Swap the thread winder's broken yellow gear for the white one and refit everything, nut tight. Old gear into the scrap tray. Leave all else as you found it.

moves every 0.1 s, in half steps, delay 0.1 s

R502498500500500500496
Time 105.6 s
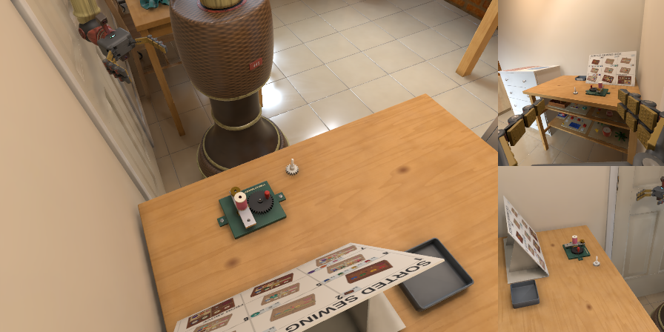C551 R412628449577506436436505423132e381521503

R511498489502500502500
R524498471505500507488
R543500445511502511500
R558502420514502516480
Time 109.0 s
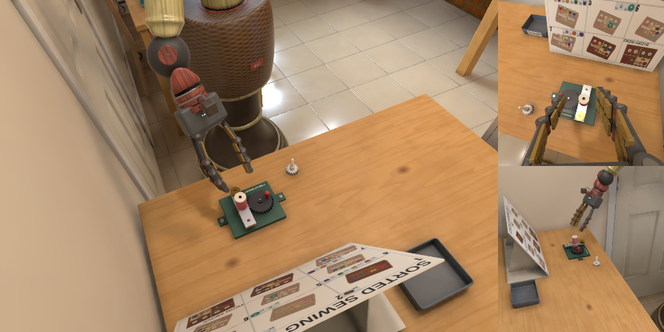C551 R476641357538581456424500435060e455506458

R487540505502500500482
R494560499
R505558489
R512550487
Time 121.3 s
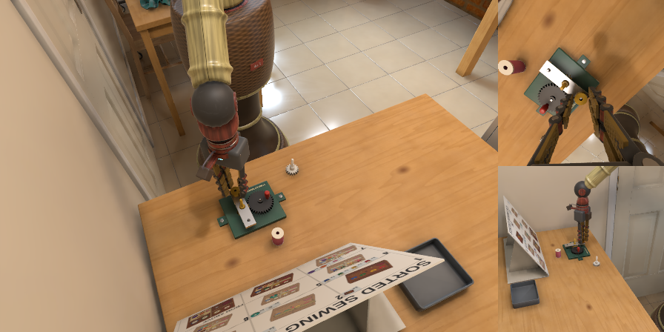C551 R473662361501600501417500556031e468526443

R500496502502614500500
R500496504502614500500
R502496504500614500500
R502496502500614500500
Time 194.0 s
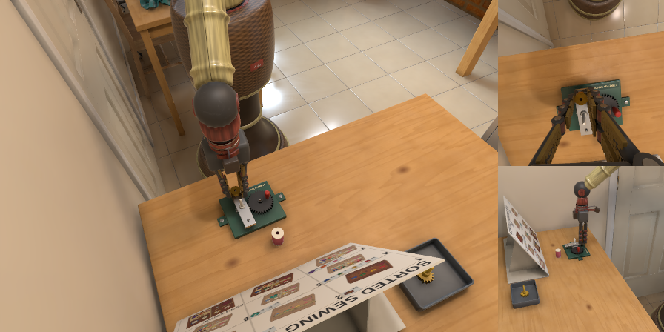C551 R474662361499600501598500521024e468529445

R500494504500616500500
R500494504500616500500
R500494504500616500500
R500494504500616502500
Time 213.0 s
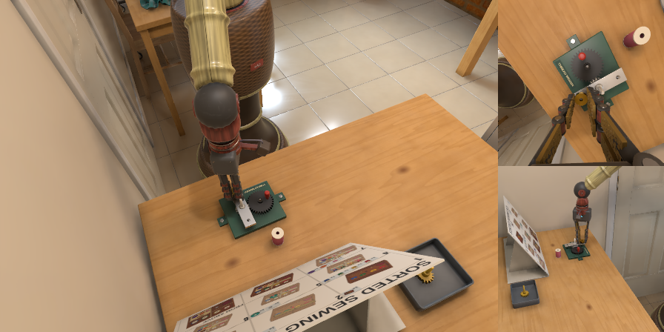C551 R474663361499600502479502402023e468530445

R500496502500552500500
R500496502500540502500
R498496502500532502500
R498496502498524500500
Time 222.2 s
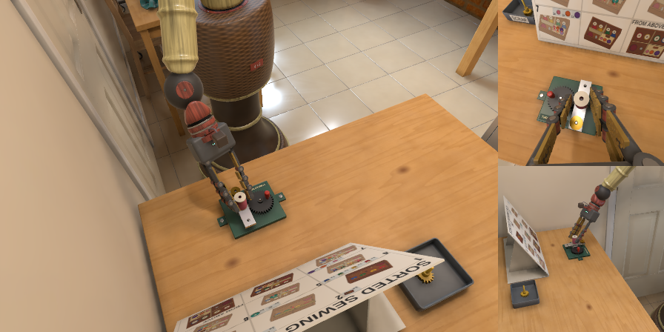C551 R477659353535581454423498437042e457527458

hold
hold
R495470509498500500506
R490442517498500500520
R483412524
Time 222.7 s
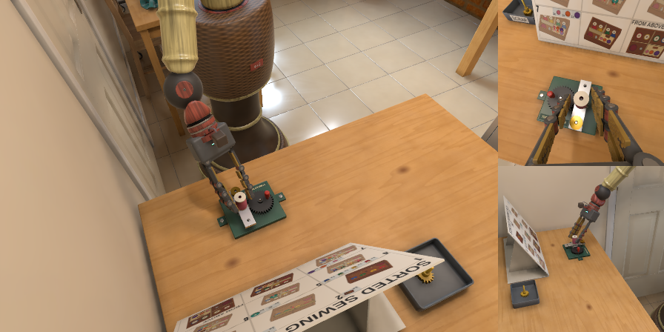C551 R477658353535581454423498437041e457525459

R480402530502500500533
R481400528
R483412526502498500533
R485430522
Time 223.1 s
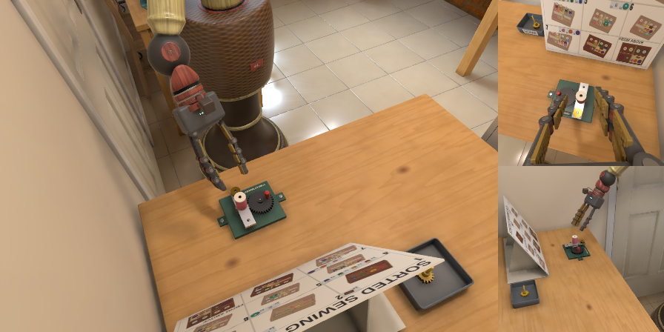C551 R473637359535581453422497437062e455508470

R490448517500500500519
R493464511
R495476507
R497486506
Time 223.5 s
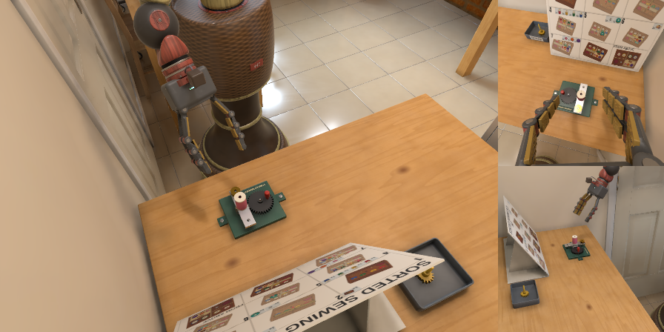C551 R471627361535581453422497437085e454503475

R500494504
hold
hold
hold
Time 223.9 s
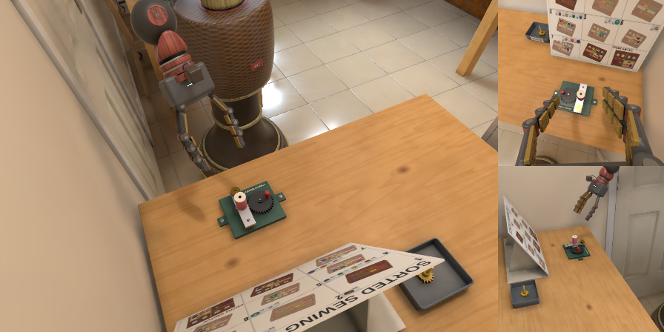C551 R471626362535581453423497437085e454503475

hold
hold
hold
hold
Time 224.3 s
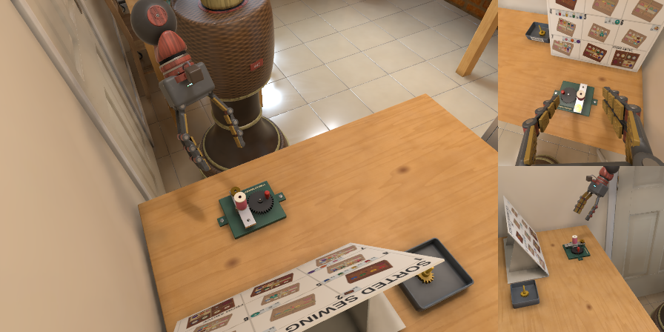C551 R471626362535581453423497437085e454503475

hold
hold
hold
hold
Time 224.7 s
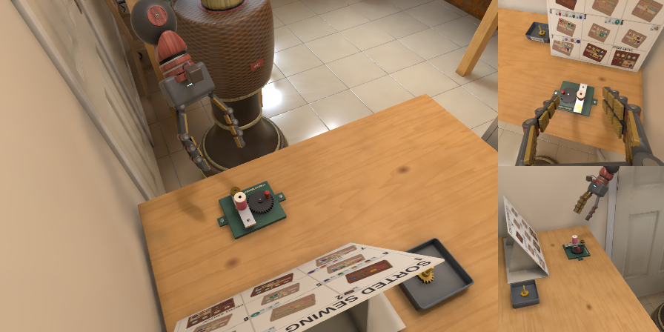C551 R471626362535581453423497437085e454503475

done
